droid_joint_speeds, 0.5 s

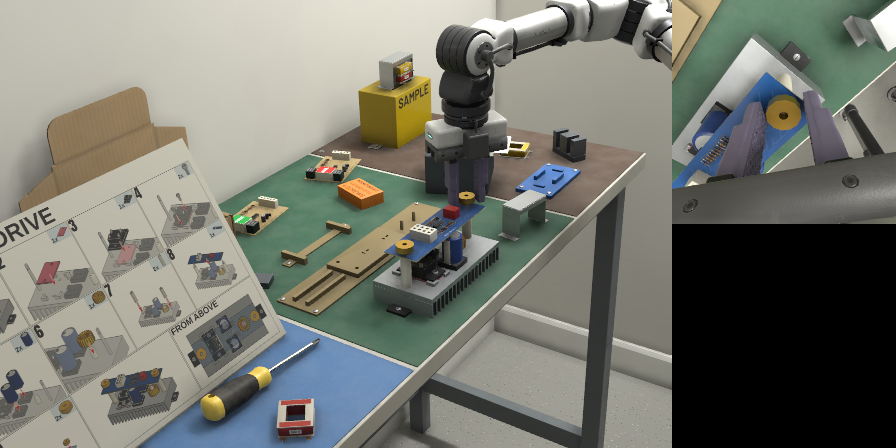R joints 21 104 -80 121 -73 91 113, 544 265 103, 0 0 -100, -22 -97 0, 31. Torso joints 618. Base. Camera -439 995 697, 79 -41 -46, -49 -87 -7

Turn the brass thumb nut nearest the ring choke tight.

[-0.05, -0.20, 0.11, -0.01, -0.11, 0.20, -2.03, 0.72, -0.002, 0.000, 0.000, 0.000]
